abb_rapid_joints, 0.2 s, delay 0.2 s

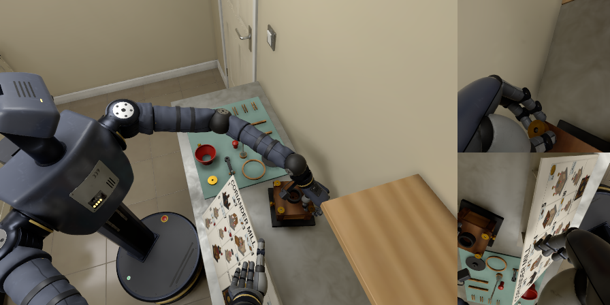R joints 89 14 -61 49 -72 97 -62, 623 8 374, -24 94 -24, 1 -25 -97, 96, tips 15 -12 123, 21 106 124, 4 106 125, -13 107 122, -28 104 102. L joints 67 37 -65 58 64 -52 8, 728 302 111, 0 1 -100, -98 19 0, 14, tips 26 -32 124, 25 -61 125, 5 -61 124, -10 -43 56, -22 -41 51. Torso joints 760. Base. Camera 660 -136 1019, -29 50 -82, 91 41 -7
T_ROB_R: MoveAbsJ [88.8,14.1,-61.4,49.2,-72.0,97.4,-62.1], vmax, fine, tool0;
T_ROB_R: g_MoveTo 96.0;
T_ROB_R: Set_thumb [15.0,-12.0,123.1];
T_ROB_R: Set_index [21.1,105.7,124.2];
T_ROB_R: Set_middle [3.9,106.3,125.3];
T_ROB_R: Set_ring [-12.5,106.7,121.6];
T_ROB_R: Set_little [-28.2,104.4,102.2];
T_ROB_L: MoveAbsJ [66.8,36.9,-65.0,57.9,63.8,-52.0,7.9], vmax, fine, tool0;
T_ROB_L: g_MoveTo 13.7;
T_ROB_L: Set_thumb [26.4,-32.4,123.5];
T_ROB_L: Set_index [25.4,-61.3,124.7];
T_ROB_L: Set_middle [4.7,-60.9,124.3];
T_ROB_L: Set_ring [-9.8,-42.7,55.8];
T_ROB_L: Set_little [-21.7,-41.5,51.2];
Set_torso [760.2];
Set_base [0.0,0.0,0.0];

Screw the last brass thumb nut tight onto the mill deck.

T_ROB_R: MoveAbsJ [88.8,14.1,-61.4,49.1,-72.0,97.4,-62.1], vmax, fine, tool0;
T_ROB_R: Set_thumb [14.9,-12.0,123.1];
T_ROB_R: Set_ring [-12.6,106.7,121.6];
T_ROB_L: MoveAbsJ [66.8,36.8,-64.9,57.6,64.3,-52.0,7.0], vmax, fine, tool0;
T_ROB_L: g_MoveTo 35.5;
T_ROB_L: Set_thumb [19.1,-15.9,124.1];
T_ROB_L: Set_index [25.3,-75.1,125.2];
T_ROB_L: Set_middle [5.3,-76.9,124.7];
T_ROB_L: Set_ring [-9.8,-41.7,58.8];
T_ROB_L: Set_little [-21.2,-39.5,53.2];
Set_base [-0.1,0.0,0.0];
